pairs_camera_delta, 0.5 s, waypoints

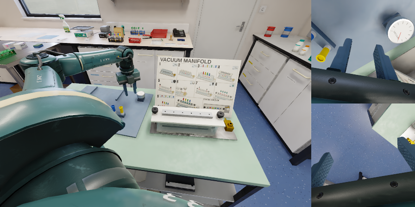R 356 8 99, 0 76 64, -68 -48 56, 110. L -137 -62 707, 0 77 64, 89 -29 35, 38. Base. Head 47 40. Camera 512, 0 -77 -64

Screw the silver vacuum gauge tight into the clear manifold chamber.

L: position x=+40 y=-21 z=+45 rotation rx=-0.1 ry=-40.1 rz=-33.1 | base forward=+0 left=+0 turn_left=+0.0 | head pan=-0.1 tilt=+0.0
